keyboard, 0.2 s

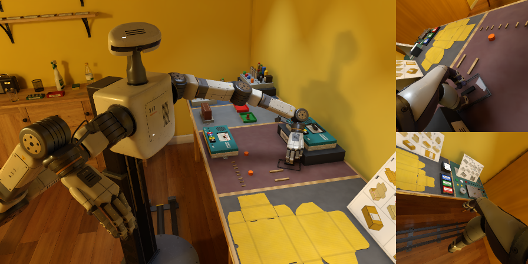R -218 469 474, 0 100 0, 90 0 -44, 96, tips 15 -12 123, 21 106 124, 4 106 125, -13 107 122, -28 104 102. L 425 852 1227, 0 100 0, 36 0 93, 23, tips 15 -28 124, 23 -66 125, 6 -66 125, -10 -40 66, -21 -39 59. Base. Camera 891, -2 48 88, 100 5 0

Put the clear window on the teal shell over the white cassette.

L> a2 f5 w1
